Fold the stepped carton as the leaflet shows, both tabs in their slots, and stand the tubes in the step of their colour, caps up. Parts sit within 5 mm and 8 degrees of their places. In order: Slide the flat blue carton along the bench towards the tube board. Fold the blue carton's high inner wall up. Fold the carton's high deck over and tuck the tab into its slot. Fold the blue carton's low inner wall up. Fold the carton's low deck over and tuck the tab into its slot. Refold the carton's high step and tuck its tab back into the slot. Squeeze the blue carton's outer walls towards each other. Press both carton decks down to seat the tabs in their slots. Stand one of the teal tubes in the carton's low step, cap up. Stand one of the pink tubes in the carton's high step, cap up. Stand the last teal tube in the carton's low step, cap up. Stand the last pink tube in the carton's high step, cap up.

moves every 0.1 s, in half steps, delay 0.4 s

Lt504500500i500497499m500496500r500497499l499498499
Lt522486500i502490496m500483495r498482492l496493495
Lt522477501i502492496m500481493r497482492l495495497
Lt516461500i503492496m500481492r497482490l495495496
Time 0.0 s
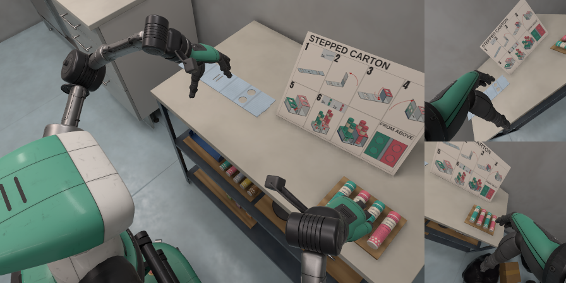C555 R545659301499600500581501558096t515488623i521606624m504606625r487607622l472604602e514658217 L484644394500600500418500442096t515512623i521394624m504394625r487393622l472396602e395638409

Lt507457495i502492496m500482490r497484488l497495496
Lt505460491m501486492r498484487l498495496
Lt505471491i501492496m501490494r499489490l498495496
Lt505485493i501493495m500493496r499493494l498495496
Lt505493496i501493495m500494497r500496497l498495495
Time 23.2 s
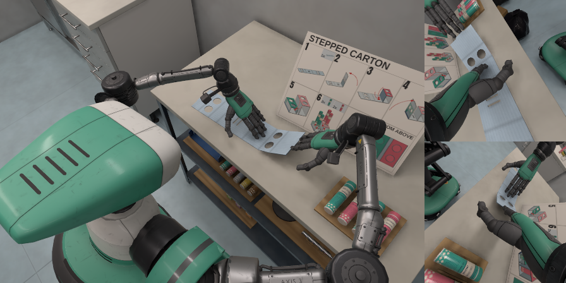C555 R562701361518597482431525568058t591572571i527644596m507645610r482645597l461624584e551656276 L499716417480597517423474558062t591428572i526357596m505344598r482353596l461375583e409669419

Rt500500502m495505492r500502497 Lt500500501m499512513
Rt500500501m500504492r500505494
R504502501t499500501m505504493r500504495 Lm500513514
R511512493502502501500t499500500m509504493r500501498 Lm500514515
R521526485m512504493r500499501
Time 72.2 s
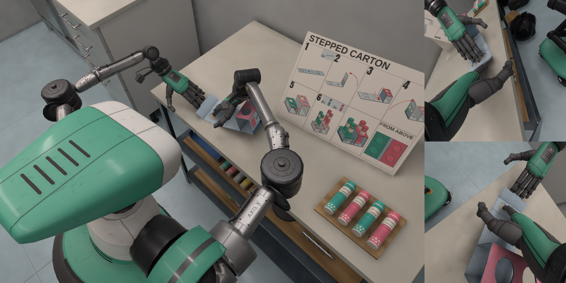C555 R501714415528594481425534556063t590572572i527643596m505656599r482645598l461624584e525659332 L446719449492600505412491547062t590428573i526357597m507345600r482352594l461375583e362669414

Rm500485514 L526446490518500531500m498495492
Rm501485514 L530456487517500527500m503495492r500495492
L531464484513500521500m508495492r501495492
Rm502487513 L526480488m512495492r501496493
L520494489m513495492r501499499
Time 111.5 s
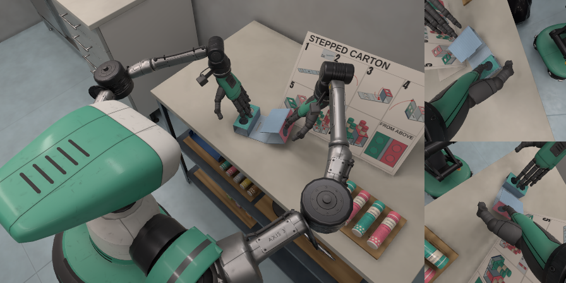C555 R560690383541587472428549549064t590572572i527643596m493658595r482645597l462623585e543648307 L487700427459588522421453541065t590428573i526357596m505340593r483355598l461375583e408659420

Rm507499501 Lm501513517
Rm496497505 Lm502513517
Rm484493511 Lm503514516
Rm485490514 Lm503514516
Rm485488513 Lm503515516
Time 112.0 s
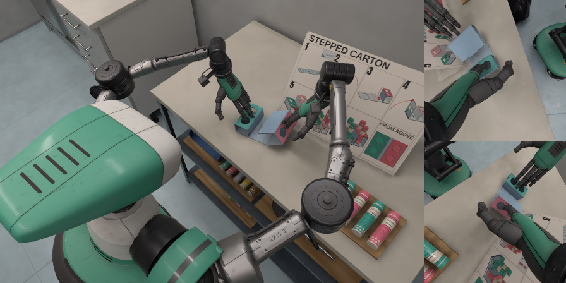C555 R561690383541587472428549549065t590572572i527643596m513661591r482645597l462623585e543648307 L487700426458588523422453541066t590428573i526357596m504338590r483355598l461375583e408659420

Rm487491508
Rm492496502 Lm501513514
Rm501503496 Lm500513513
Rm512509490 Lm499512513
Rm515513485 Lm498511513
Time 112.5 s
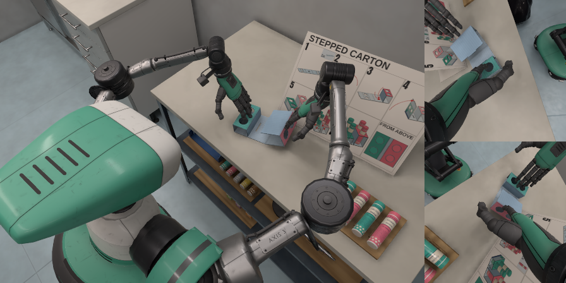C555 R561690382541587472428549549060t590572572i527643596m501651605r482645597l462623585e543648307 L488700426460589522421454541063t590428573i526357596m505344598r483355598l461375583e408659420

Rm515512485 Lm498510512
Rm516505492 Lm498513514
Rm510498503 Lm498510511
Rm500488516 Lm499506507
Rm487487517 Lm499503503
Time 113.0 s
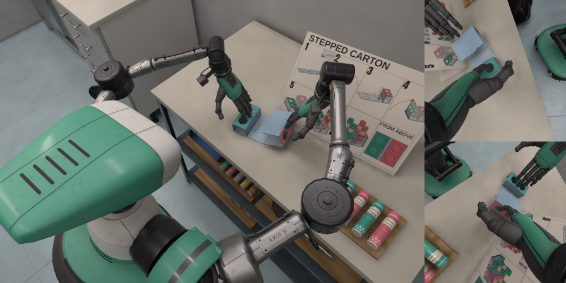C555 R561690382541587472428549549062t590572572i527643596m503655599r482645597l462623585e543648307 L488700426460589522421454541062t590428573i526357596m505345600r483355598l461375583e408659420

Rm485490512 Lm500501500
Rm485504495 Lm501500500
Rm485506492 Lm501505506
Rm489506492 Lm501510512
Rm497506492 Lm501512514
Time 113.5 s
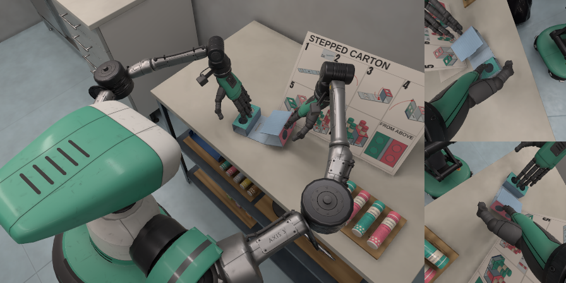C555 R560690382541587472428549549059t590572572i527643596m512650606r482645597l462623585e543648307 L487700426460589522421454541063t590428573i526357596m504344599r483355598l461375583e408659420

Rm509506493 Lm501515516
Rm515506493 Lm500515516
Rm515506492 Lm500515515
Rm515505492 Lm499516515
Rm513505492
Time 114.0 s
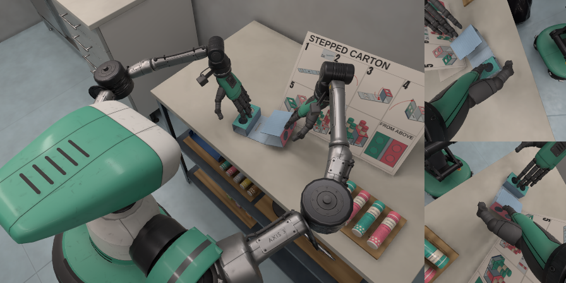C555 R560690382541587472428549549060t590572572i527643596m494650605r482645597l462623585e543648307 L487700426460589522421454541063t590428573i526357596m505343598r483355598l461375583e408659420

Rm506505492 Lm499515514
Rm495506492
Rm484505492 Lm499514513
Lm499513513
Rm484501497 Lm500512512
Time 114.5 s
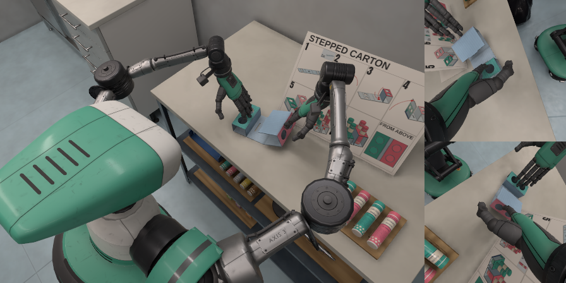C555 R561690382541587472428549549063t590572572i527643596m514656598r482645597l462623585e543648307 L488699426461589522421455541061t590428573i526357596m504347602r483355598l461375583e408659420

Rm488499500
R497502503m494497504 Lm501512512
R484504504503504503500m506494510
R477510506507506511500m516491513e506502484 Lm501513512
R477516507510504516500m515491512 Lm501512512
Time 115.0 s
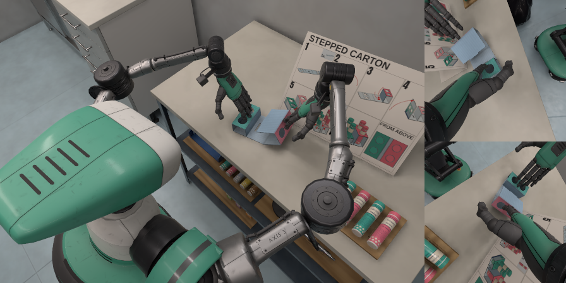C555 R560690382541587472428549549065t590572572i527643596m499661591r482645597l462623585e543648307 L488699426461589522421455541061t590428573i526357596m504346602r483355598l461375583e408659420

R482522510515500519500m515492508
R480530513516498523500m513493505 Lm500513512
R477534516516498525500m509497501 Lm500513512
R476534518516500523500m499502497
R477530516515500519500m488508492 Lm499513513
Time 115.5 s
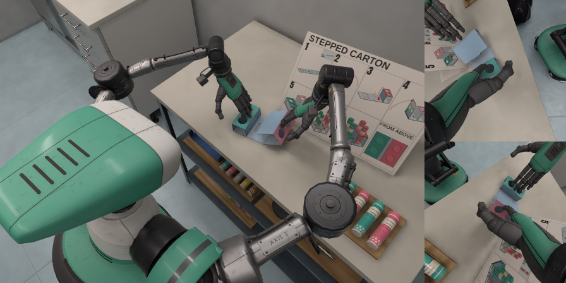C555 R557692383534591475426542553061t590572572i527643596m505653603r482645597l462623585e544649305 L488699426460589522421455541062t590428573i526357596m505346601r483355598l461375583e408659420

R482522512510500514500m485507493
R490516511506500509500m485503496 Lm499512512
Rm485499500
R499506504m491495506 Lm500513513
Rm500495508
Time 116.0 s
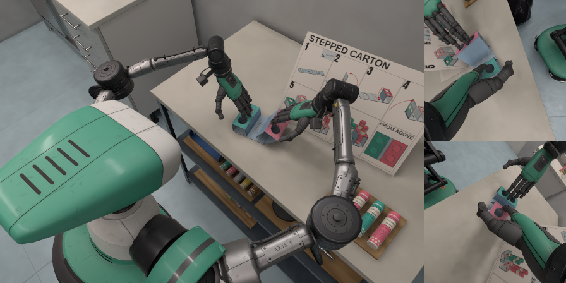C555 R550699387515598489420519557061t590572572i527643596m511652602r482645597l462623585e546656301 L488699426461589522421455541061t590428573i526357596m504346601r483355598l461375583e408659420

Rm512490513
Rm515492510 Lm500514513
Rm515500500 Lm500513512
Rm515505492 Lm500512512
R503498497497498497500m513505492 Lm500512512
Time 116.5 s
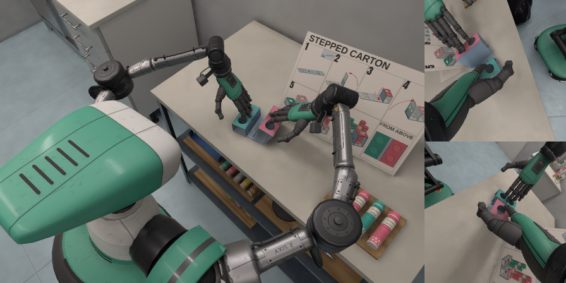C555 R548701388511599492419513558062t590572572i527643596m494655599r482644597l462623585e547658300 L488699426460589522421455541062t590428573i526357596m504346602r483355598l461375583e408659420

R514488490495498495500m505506492
R525480486494498491500m493506492
R533482482491500490500m485506492 Lm500512512
R534490480491500488500m484505492 Lm500512511
R533502482491500490500m484504491 Lm500511511
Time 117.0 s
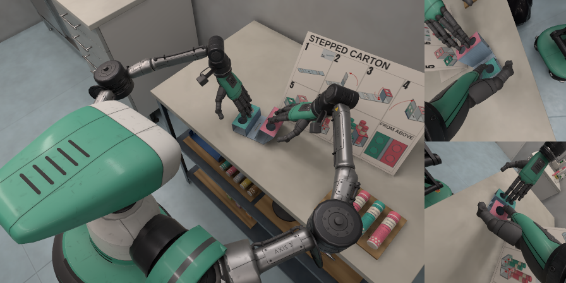C555 R549701388511599492420514558061t590572572i527643596m514653602r482644597l462623585e547658300 L488699426461589522421455541062t590428573i526357596m504346602r483355598l461375583e408659420

R525510486494500491500m489503492 Lm500512511
R518512490494500493500m498503494 Lm500512512
R511512495m511504496 Lm500513513
Rm516501500
R499506502m516498504
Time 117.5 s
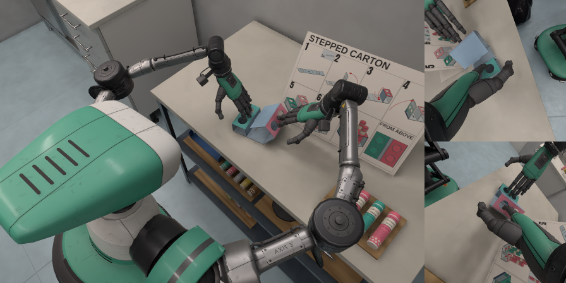C555 R556698383519597487421523557064t590572572i527643596m497660593r482645597l462623585e547655300 L488699426460589522421455541062t590428573i526357596m504346601r483355598l461375583e408659420

R498504500m515493510 Lm499512512
Rm515490512 Lm498511511
Rm511492509 Lm498510510
Rm501496505 Lm498509508
Rm491500500 Lm499507506
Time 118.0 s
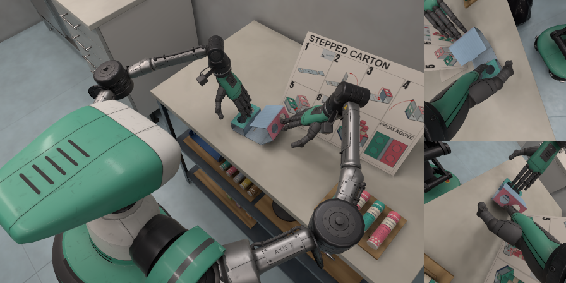C555 R559699382522596485422527557065t590572572i527643596m504661591r482645597l462623585e547655299 L488699426461589522421455541061t590428573i526357596m505347603r483355598l461375583e408659420

Rm485505493 Lm499506505
R506500501m485505492r500501500 Lm500505505
R519494495m496506492r500500502 Lm500504505
R529492491m504503496r500500501 Lm501504506
R529494485m506502498 Lm501505507
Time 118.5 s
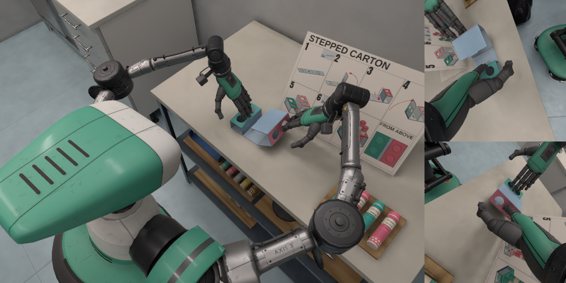C555 R559700381522596484422527556061t590572572i527643596m511652604r482645597l462623585e547655299 L487699426461589522421455541061t590428573i526357596m504348603r483355598l461375583e407659420

R518498481498502499500m504501499 Lm501507508
R499502478495508495500m501501499 Lm501505505
R480506476494514493500m500499501 Lm501500500
R472506476494518493500m500499501 Lm501500499
R472506476494518493500m500498502
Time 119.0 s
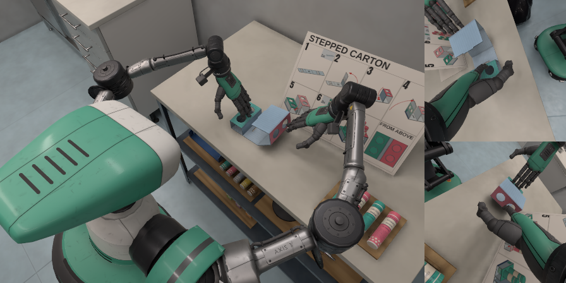C555 R563698380522596484422527556062t590572572i527643596m503655601r482645598l462623585e547655299 L487699427460589522421454541062t590428573i526357596m504345601r483355598l461375583e407659420

R472506476492516494500 Lm500500499
R479506480495514495500 Lm500505505
R489504488497508497500 Lm499507508
Lm499509511
Lm499506508
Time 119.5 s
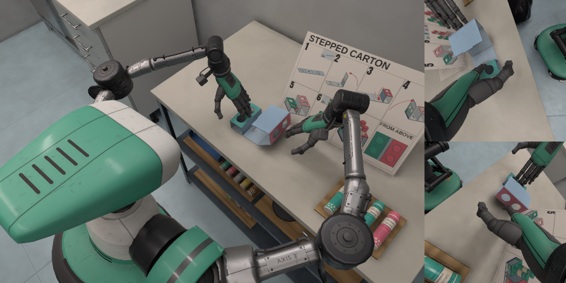C555 R559699373525594477430534563062t590572572i527643596m504654601r482645598l462623585e549654290 L487700427460589522421454541063t590428573i526357596m505344598r483355598l461375583e407659420

Lm499506508
R501498504 Lm500506508
R496478509495500497500 Lm500508509
R489456515490500494500 Lm501509510
R484462518492500494500 Lm501505506
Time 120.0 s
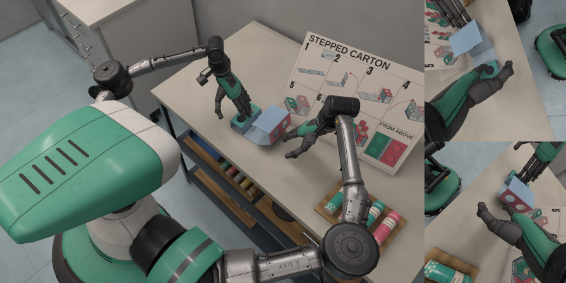C555 R556700370527593474435537567061t590572572i527643596m504653602r482645598l462623585e550654287 L487699426460589522421454541062t590428573i526357596m504345600r483355598l461375583e408659420

R484482518495500495500 Lm501502502
R486496518 Lm501497496
R484496518 Lm501494492
R480498521502500501500
R479502524505500505500m501500499 Lm501495492
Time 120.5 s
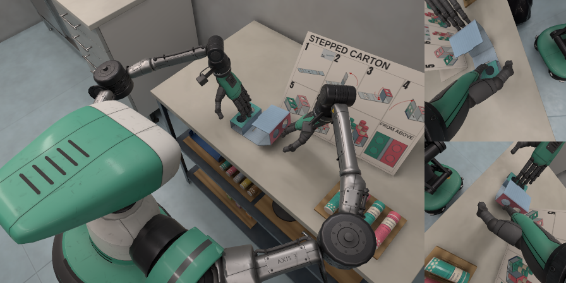C555 R554693372529591470437542565061t590572572i527643596m504653602r482645598l462623585e548650291 L487699426460589522421455541062t590428573i526357596m504346602r483355598l461375583e407659420

R479512524511500510500m501501499e500504502 Lm500496494
R480522521514500515500m501501498 Lm500497495
R483530516516500517500m500501499 Lm500500499
R485532516516500517500m499500500 Lm500506509
R487530513514500515500m498499502 Lm500513516
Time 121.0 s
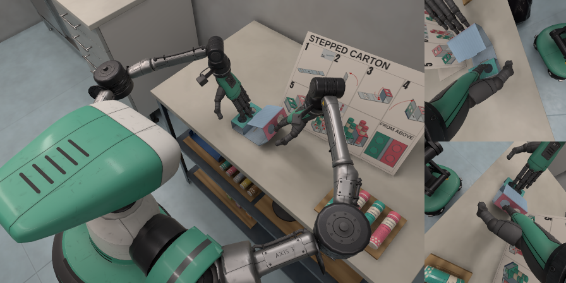C555 R549692377529591470436542565061t590572572i527643596m504653602r482645598l462623585e547650295 L487700427459588522421453540065t590428573i526357596m505340594r483355598l461375583e408659420

R487526513511500510500m497496506 Lm501514517
R492518510505500505500m497493509 Lm502514516
R497512505m497490511 Lm502513515
Rm497494507 Lm503512514
Rm497499501 Lm504511513
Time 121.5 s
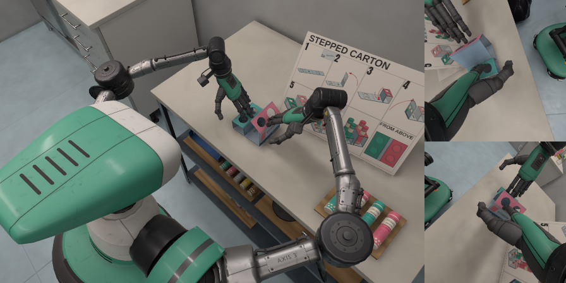C555 R544698381515598484432522570063t590572572i527643596m505656599r482645598l462623585e549655292 L487700426458588523422453540065t590428573i526357596m503340593r483355597l461375583e408659420

Rm500503495
Rm501505492 Lm503512513
Rm502505492 Lm502513514
Rm502503495 Lm502514515
Rm502501500 Lm501514514
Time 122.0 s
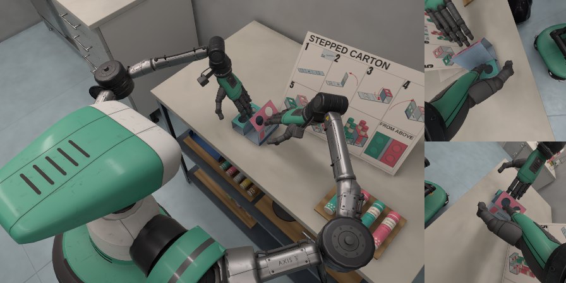C555 R543699382512599488431517571061t590572572i527643596m503652604r482645598l462623585e549656291 L488700426460589522421454541063t590428573i526357596m504343597r483355597l461375583e408659420

Rm502497505 Lm500514515
Rm501495508 Lm499515515
R505496497495500497500m500493509 Lm498515515
R513492487493500496500m499491510 Lm498514514
R522488478489500490500m499493508 Lm499514513
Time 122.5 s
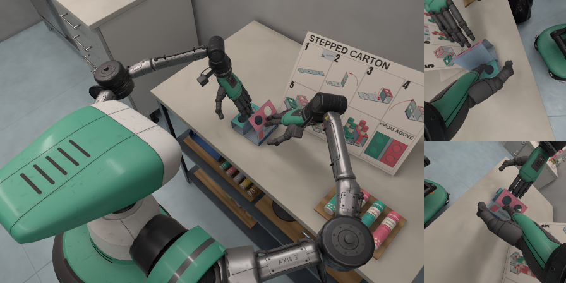C555 R543700382513598487432518571063t590572572i527643596m505656598r482645598l462623585e549656291 L488699426460589522421454541062t590428573i526357596m505345600r483355597l461375583e408659420

R527488475487500487500m499500499 Lm499513512
R530484472482500484500m499506493 Lm500512512
R532480472482500484500 Lm501513513
R531472474482500484500m500506493 Lm501514513
R527468477484500485500m501506492 Lm502515514
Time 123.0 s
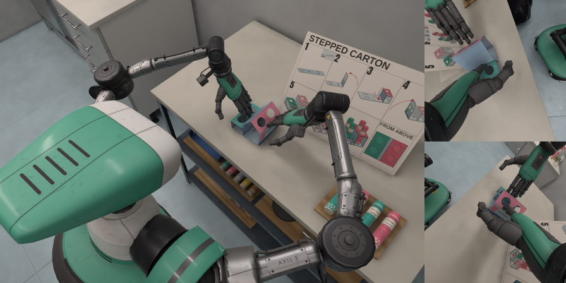C555 R545698380515598484432522570059t590572572i527643596m504648608r482645598l462623585e549655290 L488699426460589522421455541062t590428573i526357596m504346601r483355597l461375583e408659420

R521470483487500487500m501503496 Lm502516515
R512474491489500490500 Lm502515514
R503484497493500496500 Lm502514514
Lm502514513
R500500502m500501498
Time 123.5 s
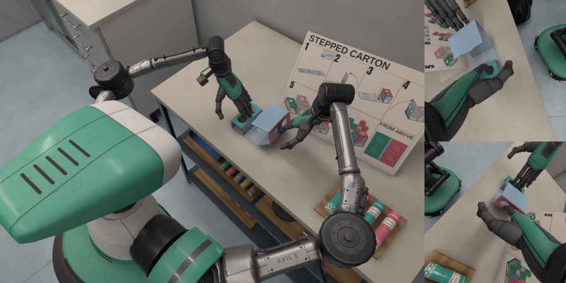C555 R553692372528591471436541566062t590572572i527643596m504655601r482645598l462623585e548650291 L488699426460589522421455541062t590428573i526357596m504346601r483355597l461375583e408659420

Lm501514514
Lm501513513
R499494502m500503496 Lm500513513
R494478508 L494516501m500514513
R487464513500502500500 L494518501m500515514
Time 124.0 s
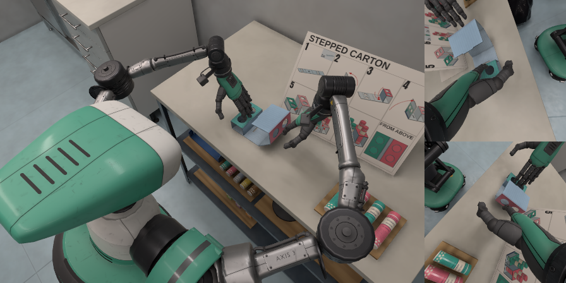C555 R555688370532588466438547563062t590572572i527643596m504654602r482645598l462623585e548648293 L488699426460589522421455541062t590428573i526357596m505346601r483355597l461375583e408659420

R480466521 L496518501m500515514
R481478523 L494520501m500514513
R486498518
R493510512 Lm501513512
R497518507 Lm501512512
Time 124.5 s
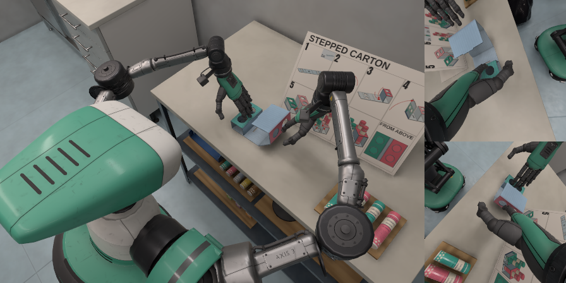C555 R554684371532588466439547564062t590572572i527643596m504654602r482645598l462623585e547646294 L488699426461589522421455541061t590428573i526357596m504347602r483355597l461375583e408659420

R499516504 Lm502511511
R497514505 Lm502510510
R492512510m500504494 Lm502509509
R487512515m500506492
R484512520 Lm503508508
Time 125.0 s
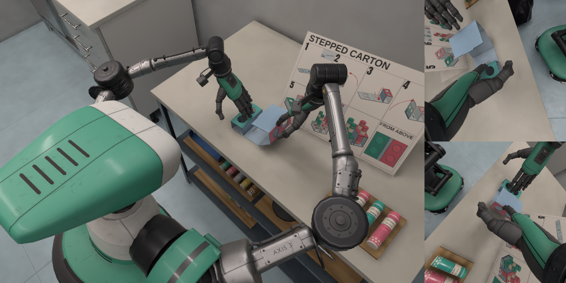C555 R550683375532588466439547564062t590572572i527643596m504654601r482645598l462623585e546645297 L488699426461590522420456541061t590428573i526357596m504347603r483355597l461375583e408660420

R481510523m500505492 Lm503508507
R481510523m500505492 Lm503507507
R489506515m500504493 Lm502507507
Rm500503495 L496518501m501508508
Rm499499502 Lm501509510
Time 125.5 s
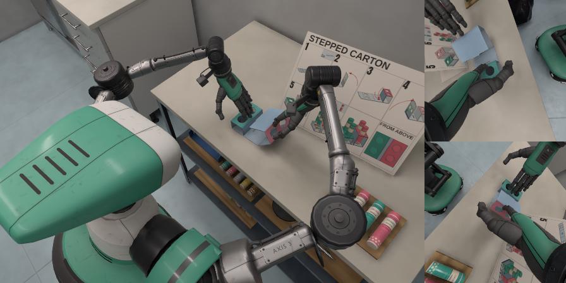C555 R548686377532589466439547564064t590572572i527643596m504659596r482645598l462623585e546646299 L488700426461590522420456541061t590428573i526357596m504347602r483355597l461375583e408660420

Rm499496506 Lm500510511
Rm499492512 Lm500509510
Rm499488515 Lm499510511
Rm499486516
Rm500490510 Lm499511511
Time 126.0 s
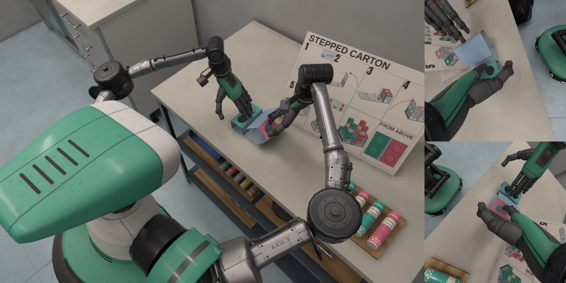C555 R545687380532588466439547564066t590572572i527643596m505662590r482645598l462623585e545646301 L488700426461589522420455540062t590428573i526357596m505346601r483355597l461375583e408660420

Rm501495504 Lm500506507
Rm502504495 Lm501503503
Rm503510489 Lm502500499
Rm503513485 Lm502494492
Rm502513483
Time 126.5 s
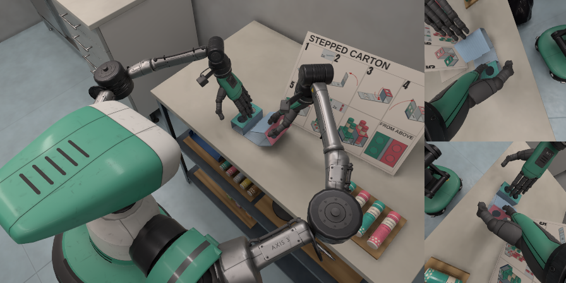C555 R545686380532589466439546564058t590572572i527643596m503646610r482645598l462623585e545646301 L488700426461590522420455541061t590428573i526357596m504347602r483355597l461375583e408660420

Rm500505494 Lm502495492
Rm498496506 Lm501497495
Rm498493510 Lm499500499
Lm498502502
Rm499495505 Lm497510514r499500500
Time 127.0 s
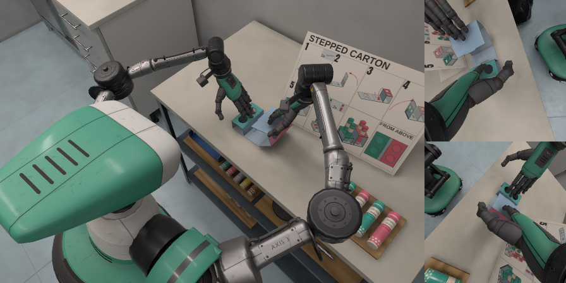C555 R545687380532588466439547564064t590572572i527643596m507660594r482645598l462623585e545646301 L488700426460589522421454541065t590428573i526357596m505340593r483355597l461375583e408660420

Rm498495505 Lm497513517r499501501
Rm498494506 Lm497513517
Lm498514517
R500502502m500500501 Lm499513516r501500500
Rm501504496 Lm500513516
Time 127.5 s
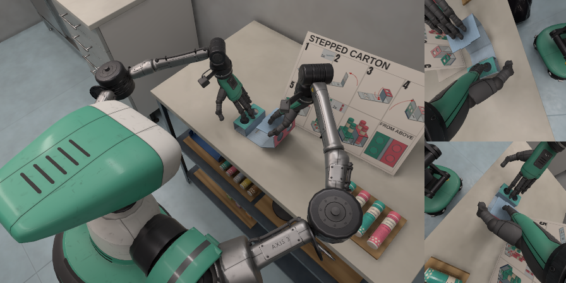C555 R545687380532588466439547564062t590572572i527643596m505654601r482645598l462623585e545646301 L488701426459588522422453541066t590428573i526357596m505338589r482355597l461375583e409660420

Rm502506493 Lm501513515
Rm501505494 Lm502514516
Rm500501499
Lm502514516
Rm500498503
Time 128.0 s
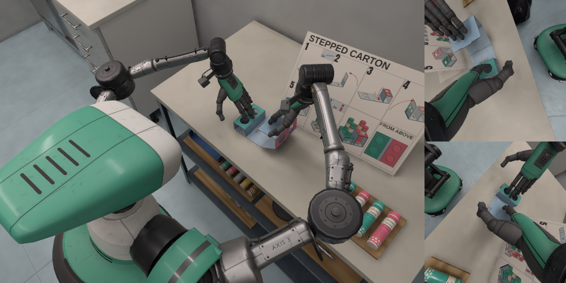C555 R545687380532588466439547564060t590572572i527643596m504651604r482645598l462623585e545646301 L488700425460589522421454541064t590428573i526357596m503341594r482356598l461375583e409660420

Rm500497503
R500498500m499496504 L493510504m500514516
R502486500m499498501 L493502504
R509474494m499499500 L493494504m499515516
R522472478m500501499 L496486501m498515515
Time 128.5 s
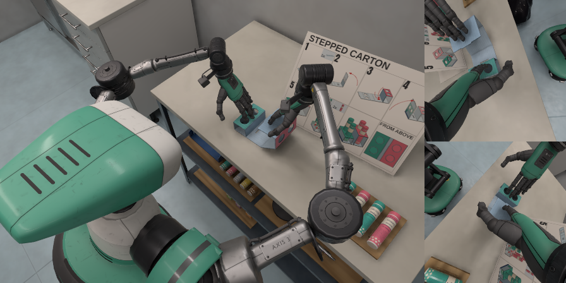C555 R545687380532588466439547564062t590572572i527643596m505655600r482645598l462623585e545646301 L488700426460589522421454541064t590428573i526357596m505342595r483356598l461375583e408660420

R535478467m501502499 L500484502501502506500m498514513
R537488465 L506494509497512497500m499507507
R530498470e507498468 L512506516490522486500m500495496
R527504473502500501500e508498471 L513512521487528479500m501489490e488516503
R527510473 L513514520487524480500m501490490
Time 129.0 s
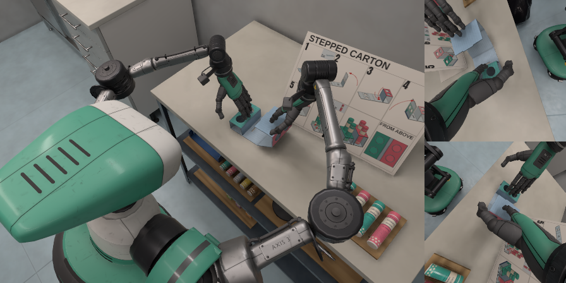C555 R547683378532588466439547564060t590572572i527643596m504652603r482645598l462623585e545645300 L488698426459588522422453541059t590428573i526357596m504351607r483356598l461375583e409659420

R528522471505500505500 L512510507493514487500
R526540471505502505500 L509520494
R519542483505500505500 L507516494
R507532494503500503500 L502516500
R498518500 L495516503
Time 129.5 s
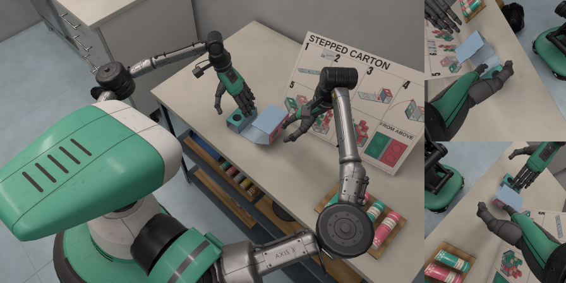C555 R555682371531589467439545565061t590572572i527643596m505653602r482645598l462623585e547645292 L491699430473594521425466557060t590428573i526357596m504349605r483356598l461375583e408661420

L491518506
R500500498 L491520506
L493520504
L494514501
hold
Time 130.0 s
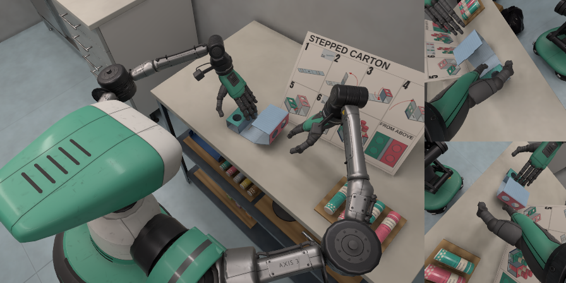C555 R559690367528591470437541566061t590572572i527643596m505653602r482645598l462623585e549649287 L492703429475595521426468559061t590428573i526357596m504347602r483356598l461375583e408663420

L500500500
hold
hold
hold
hold
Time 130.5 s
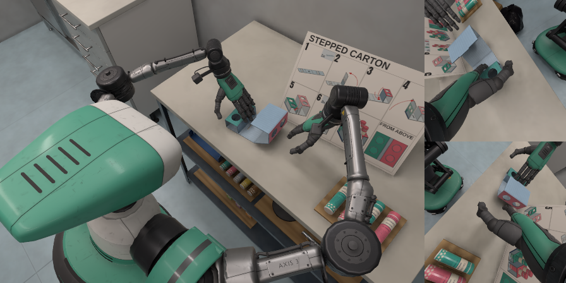C555 R558690367528591470437541566061t590572572i527643596m505653602r482645598l462623585e549649287 L491707430475595521426468559061t590428573i526357596m504347602r483355598l461375583e406665420

hold
R498498499 L499496496
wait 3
R497500507500498500500 L500486500
R493500514500496500500 L502472500
R490500519500494500500 L498462500
R491498521500494500500 L490466502
R491498521500494500500 L474474504500492500500
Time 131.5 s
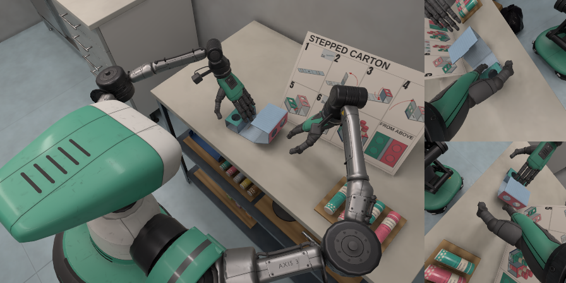C555 R558690367528591470437541566061t590572572i527643596m505653602r482645598l462623585e549649287 L491706430475595521426468559061t590428573i526357596m504347602r483355598l461375583e406665420

R490500519500494500500 L462488503498484500500
R490500519500494500500 L461504507e458498506
R492500518502494500500 L474514510500494500500
R495500512 L488516509
L497516503
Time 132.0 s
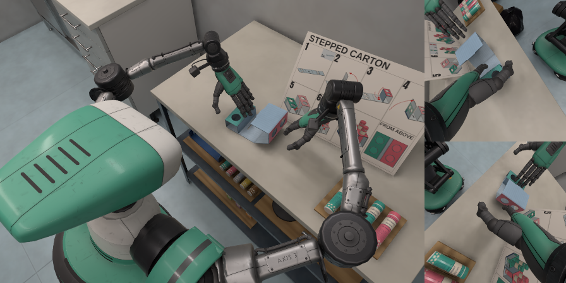C555 R557690371529591471434541563061t590572572i527643596m505653602r482645598l462623585e548649291 L489699430475595521425468558061t590428573i526357596m504347602r483355598l461375583e405662420

L497514503
L493514504
R500498500 L491518506
L491524506m500502502
L495522503m501504504
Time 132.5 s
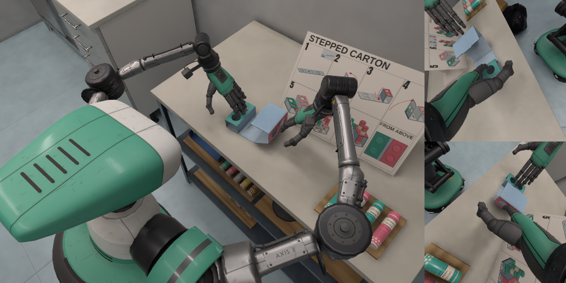C555 R555690375530591473432541561061t590572572i527643596m505653602r482645598l462623585e547649294 L483702432474595519421468553061t590428573i526357596m504347602r483355598l461375583e399663421

L496516501m500507508
Lm500513514
Lm500514516
hold
hold
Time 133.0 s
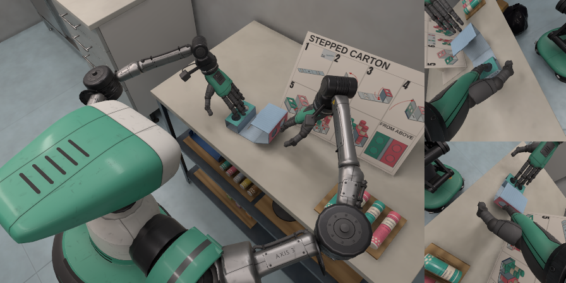C555 R555690375530591473432541561061t590572572i527643596m505653602r482645598l462623585e547649294 L482705433476595518421470553064t590428573i526357596m504342595r483355598l461375583e396665421

Lm501515515
Lm501515515
Lm501515515
R501500504 Lm501515515
hold
Lm501516515
